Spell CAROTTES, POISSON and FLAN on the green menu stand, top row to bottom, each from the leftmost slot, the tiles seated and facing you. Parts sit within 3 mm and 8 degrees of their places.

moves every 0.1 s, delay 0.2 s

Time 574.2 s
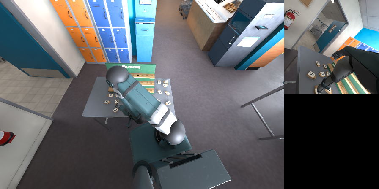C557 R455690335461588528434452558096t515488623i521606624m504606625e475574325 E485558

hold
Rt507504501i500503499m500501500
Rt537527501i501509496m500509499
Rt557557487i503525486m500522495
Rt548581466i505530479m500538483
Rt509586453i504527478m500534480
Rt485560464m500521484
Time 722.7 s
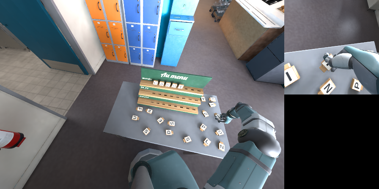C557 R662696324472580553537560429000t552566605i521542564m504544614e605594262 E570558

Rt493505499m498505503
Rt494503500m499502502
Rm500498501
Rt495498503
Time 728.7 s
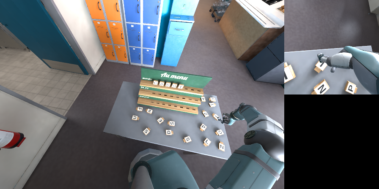C557 R662694321468580551542560432000t568548609i521542564m505541612e606590261 E570558

R499514502
R500511500
R500509500
R502507501
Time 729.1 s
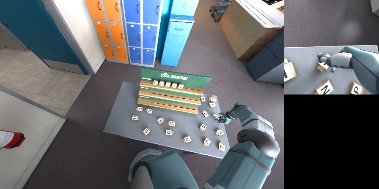C557 R661700323467580550543560433000t568548609i521542564m505541612e606596263 E570558

R503504501
R502503501
R502502501
R501502500
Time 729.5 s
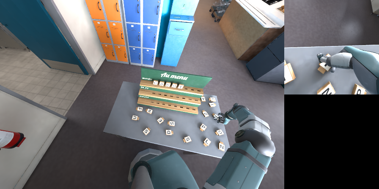C557 R662702323467580550543560433000t568548609i521542564m505541612e606598263 E570558

R500502500
Rm500502500
Rm500503501
R500501500m500504502
Rm500504503
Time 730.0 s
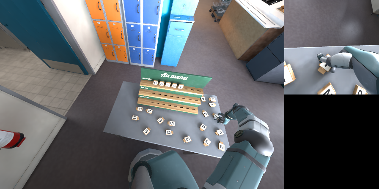C557 R662702323467580550543560433000t568548609i521542564m505540610e606599263 E570558

Rt491507502
Rm499504503
Rt491508501
Rt492507500
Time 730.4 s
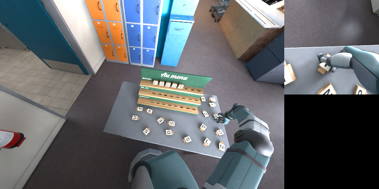C557 R662702323467580550543560433000t564551610i521542564m505541611e607599263 E570558

Rt492506500
Rt491508500
Rt492508499m500501502
Rt492508499m500499501
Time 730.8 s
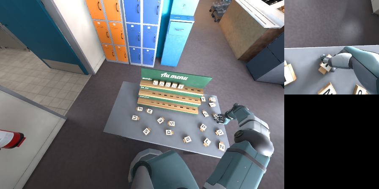C557 R663702324468580551543560433000t556556612i521542564m505543612e607599263 E570558

Rm500497499
Rt494506499
hold
hold
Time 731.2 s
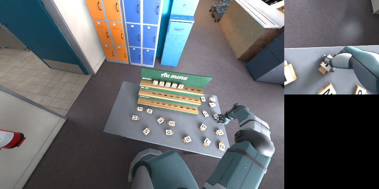C557 R663702324468580551544560433000t555557612i521542564m505542613e607598263 E570558

hold
R500501501
R500498501
R500494500
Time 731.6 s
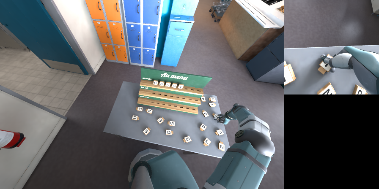C557 R662702323468580551543560433000t557556612i521542564m505542613e607598263 E570558

R499489500
R499486499
R500486500
hold
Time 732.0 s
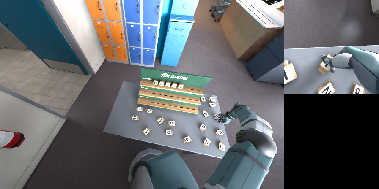C557 R662698323467580551543560433000t557557612i521542564m505542613e606595262 E570558

R500497500
hold
hold
Rt495498502m500505504
Rt496498502
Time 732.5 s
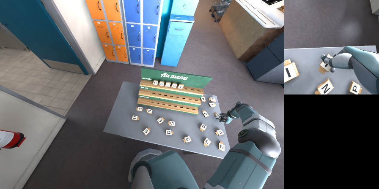C557 R662696323467580550543560433000t557557612i521542564m505542613e606594262 E570558

Rm500505503
Rm501505503
hold
Rm501500501
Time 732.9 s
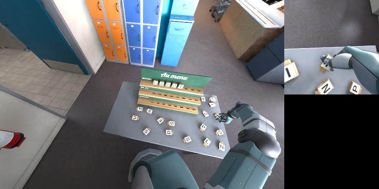C557 R662696323467580550543560433000t556554614i521542564m505550619e606594262 E570558

Rm500497500
hold
hold
R498492501501497499500
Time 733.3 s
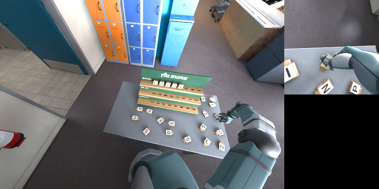C557 R662696323467580550543560433000t556553614i521542564m506549620e606594262 E570558

R496484503502494497500
R490478508504490495500
R485476512506485492500
R480475516508479490500
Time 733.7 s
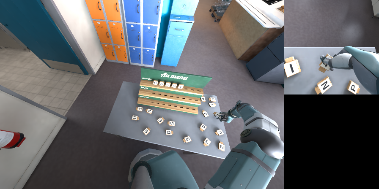C557 R660690325466580550550560438000t556553614i521542564m506549620e604587262 E570558

R477475517508476487500
R475476518509475486500
R473477519508474485500
R472478520508474484500
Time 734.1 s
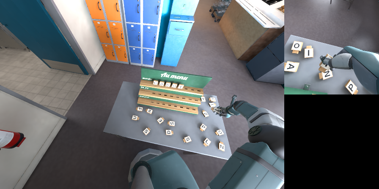C557 R651680332464580548577555466000t556553614i521542564m506549620e596572261 E570558

R471478520508475483500
R469478520508475482500
R468477520508475481500
R467478520508476480500
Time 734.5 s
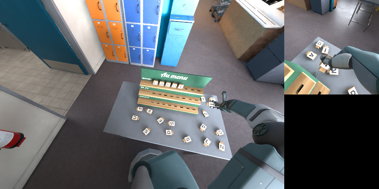C557 R639671340467584544594535504000t556553614i521542564m506549620e587561260 E570558

R466478520508476479500
R466479520507477478500
R465480520507478478500
R463481519508479477500
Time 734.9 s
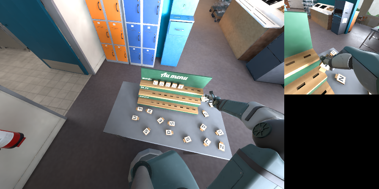C557 R627662348479588543592503539000t556553614i521542564m506549620e579554259 E570558

R463481519508479476500
R462482519509480475500
R462484520509482475500
R464488520509484476500
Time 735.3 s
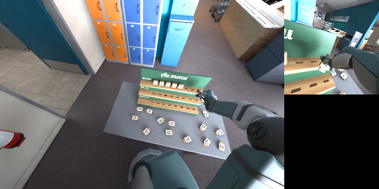C557 R613654356496587549571468562000t556553614i521542564m506549620e571551260 E570558

R468493520508486478500
R477500519507490484500
R486505517505494490500
R493506511
